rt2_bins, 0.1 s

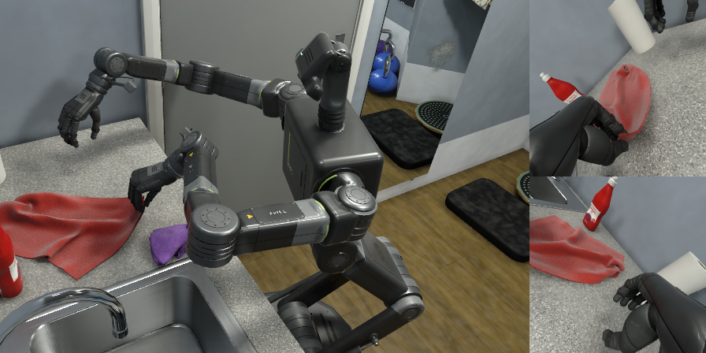R 618 -262 1024, 8 6 -99, 77 63 11, 46, tips 15 16 124, 21 77 126, 4 78 125, -13 78 122, -28 80 109. L 478 -33 983, 21 -1 -98, -98 4 -21, 0, tips 15 -35 125, 22 -51 126, 4 -49 126, -13 -47 122, -28 -49 109. Base. Camera 483 992 1920, -23 -74 -64, -97 23 9

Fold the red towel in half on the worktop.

0 134 143 122 126 130 139 132 128 128 128 128 128 128 128 128 128 128 128 128 128 128 128 128 128 128 128 128 128 255 128 128 128 128 128 128 128 128 128 128 128 128 128 128 128 128 128 128
